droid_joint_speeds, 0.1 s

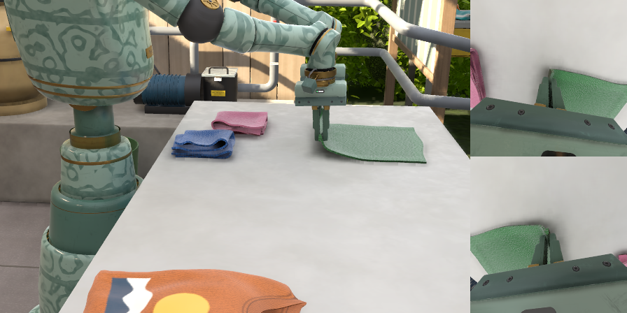R joints 60 7 -67 49 78 -93 -19, 560 -97 846, 6 0 -100, -99 8 -6, 7. L joints 68 9 -86 44 95 -83 -32, 569 120 843, 3 -1 -100, 100 -6 4, 3. Torso joints 406. Base. Camera 502 -1479 1269, -9 94 -33, 99 10 0

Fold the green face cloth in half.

[0.05, 0.20, 0.05, 0.56, 0.23, -0.45, 0.43, 0.93, 0.19, 0.30, -0.09, 0.69, 0.16, -0.24, 0.46, 0.99, 0.001, 0.000, 0.000, 0.00]
